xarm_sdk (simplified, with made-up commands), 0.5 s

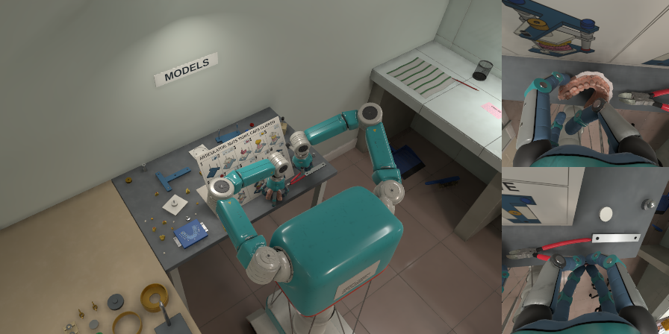R 427 -190 78, 1 -23 -97, -62 -77 17, 6, tips 0 -9 121, 10 0 123, 0 10 123, -9 0 123. L 409 -21 30, 2 1 -100, 80 -59 1, 19, tips 0 -23 85, 38 0 124, 0 -56 123, -38 0 124. Base. Camera -425 641 1474, 54 -35 -77, -53 -85 2
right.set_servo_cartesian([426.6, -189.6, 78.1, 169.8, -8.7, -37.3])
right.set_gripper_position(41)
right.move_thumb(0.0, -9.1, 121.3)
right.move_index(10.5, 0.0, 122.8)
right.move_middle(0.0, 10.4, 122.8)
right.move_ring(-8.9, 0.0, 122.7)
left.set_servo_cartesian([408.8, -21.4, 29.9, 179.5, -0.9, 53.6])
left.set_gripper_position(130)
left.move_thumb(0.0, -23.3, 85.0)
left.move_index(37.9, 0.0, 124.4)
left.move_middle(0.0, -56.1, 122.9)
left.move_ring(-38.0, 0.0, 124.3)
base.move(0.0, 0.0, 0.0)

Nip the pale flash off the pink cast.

right.set_servo_cartesian([426.5, -189.6, 77.9, 169.9, -8.6, -37.3])
right.set_gripper_position(0)
right.move_thumb(0.0, 17.8, 98.4)
right.move_index(-28.5, 0.0, 82.9)
right.move_middle(0.0, -28.6, 82.8)
right.move_ring(30.0, 0.0, 81.7)
left.set_servo_cartesian([406.5, -33.2, 32.6, 176.7, -2.5, 52.8])
left.move_thumb(0.0, -23.2, 84.5)
left.move_index(29.3, 0.0, 123.3)
left.move_middle(0.0, -56.2, 122.8)
left.move_ring(-29.1, 0.0, 122.8)
base.move(0.3, 0.0, 0.0)
